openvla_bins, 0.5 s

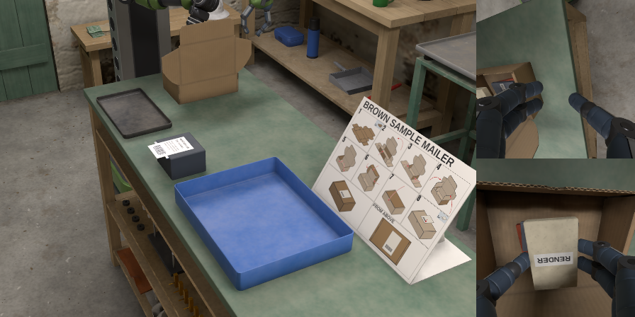R -139 -337 2238, 14 79 60, 81 -43 39, 50, tips 0 -36 145, 12 31 146, -12 31 146. L 55 -483 2350, -27 91 32, 94 18 28, 30, tips 0 24 146, 12 -23 146, -12 -23 147. Base. Camera 1878, 0 -84 -54

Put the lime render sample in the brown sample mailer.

128 159 148 120 120 141 72 128 128 128 128 128 128 128 128 128 128 128 128 128 128 128 61 128 128 128 128 128 128 128 128 128 128 128 128
